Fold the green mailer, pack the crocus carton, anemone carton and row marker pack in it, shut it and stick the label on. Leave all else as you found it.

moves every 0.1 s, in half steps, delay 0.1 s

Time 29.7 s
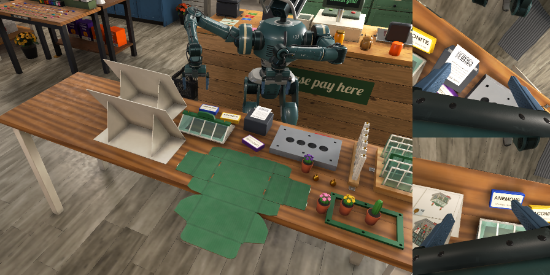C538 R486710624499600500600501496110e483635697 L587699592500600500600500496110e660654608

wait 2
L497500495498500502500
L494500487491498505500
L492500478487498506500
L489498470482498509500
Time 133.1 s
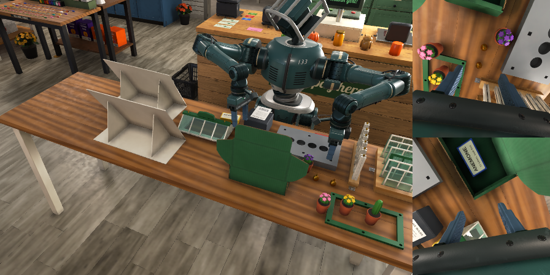C538 R533687517507598483433492426064e499635590 L621698478500600499540501592069e686645516

R420422571488532488500e454490612
R425424568490532486500 L500500500
R430430565491530484500
R437438558489528484500
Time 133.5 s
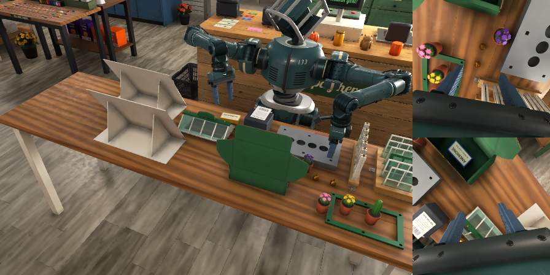C538 R515669534513595470415495447064e486634620 L621697478500600500540500592069e686644517

R444446551491528484500
R454454541494520489500
R464462532497510495500
R478478519
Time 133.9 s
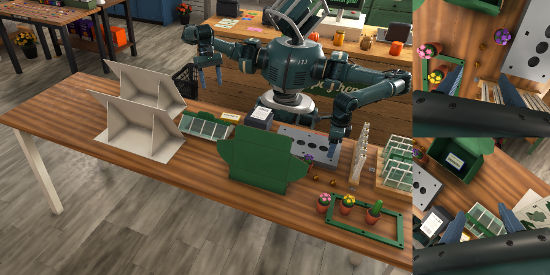C538 R506660542516591463408500460064e483637630 L621697479500600500540500592069e686644517

hold
hold
R500500498500500500500
hold
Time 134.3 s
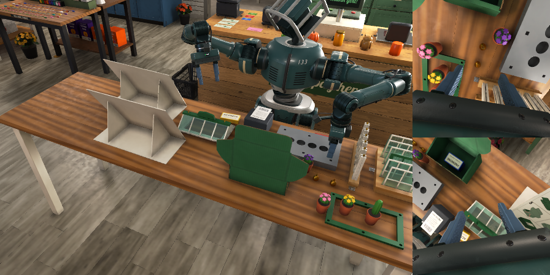C538 R504658544516591462408500461064e483638632 L621697478500600500540500592069e686644517

B500499500
B499498501
B498496502
B497494503
B496492503
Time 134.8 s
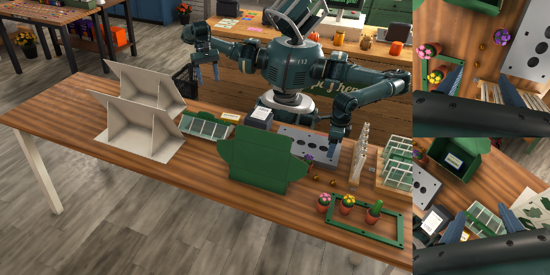C538 R503658544516591463408500460064e482638633 L621697479500600500539500592069e686644518

B496491504
B495490505
B494488506
B493486506
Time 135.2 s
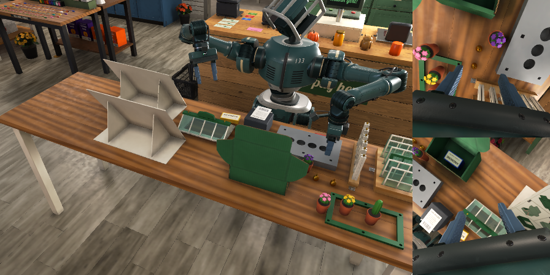C538 R501658546517591463409500459064e479638634 L620697482500600500538500592069e685644522

R500500502 B493484507
B492483508
B491481508
B491480509
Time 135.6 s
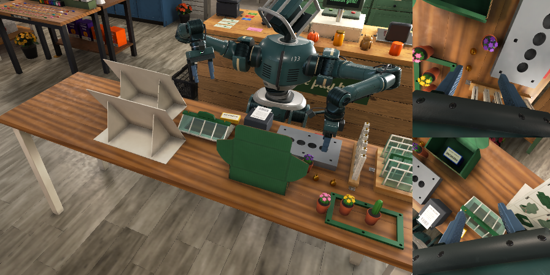C538 R498658550517591463410500457064e474638637 L618697488500600500536500593069e682644529

B490479510
L500500500 B489477510
B489476511
B488474512
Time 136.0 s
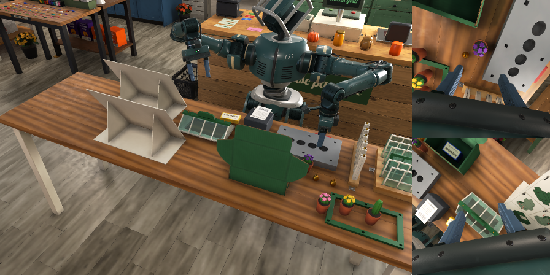C538 R494658554518591464411500455064e467638641 L616697496500600500534500594069e678644539

B487473512
B487472513
B487471513
B486469514
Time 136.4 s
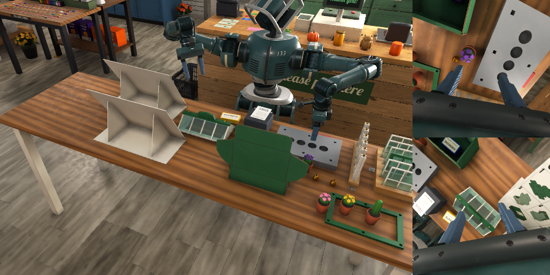C538 R488658560520591464413500452064e458638645 L612697506500600500530500595069e672644551

B485468514
B484467515
B484466515
B484465516
